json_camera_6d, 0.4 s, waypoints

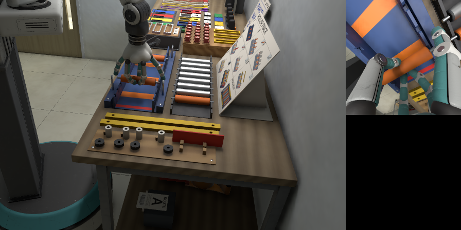R -129 -132 1155, -5 78 62, -11 61 -78, 24, tips 0 -21 145, 89 -29 145, 10 16 145, -10 16 145, -89 -29 145. Base. Camera 1425, 6 -82 -56
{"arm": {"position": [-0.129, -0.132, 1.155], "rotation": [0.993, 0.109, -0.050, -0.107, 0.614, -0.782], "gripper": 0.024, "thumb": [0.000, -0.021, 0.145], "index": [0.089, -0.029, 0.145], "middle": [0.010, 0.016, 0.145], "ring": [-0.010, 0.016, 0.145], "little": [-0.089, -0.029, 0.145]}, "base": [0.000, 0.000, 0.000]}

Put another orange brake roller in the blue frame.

{"arm": {"position": [-0.129, -0.131, 1.155], "rotation": [0.993, 0.109, -0.051, -0.108, 0.614, -0.782], "gripper": 0.009, "thumb": [0.000, 0.000, 0.133], "index": [0.090, -0.029, 0.145], "middle": [0.007, -0.001, 0.136], "ring": [-0.007, -0.001, 0.136], "little": [-0.089, -0.029, 0.145]}, "base": [0.000, 0.000, 0.000]}
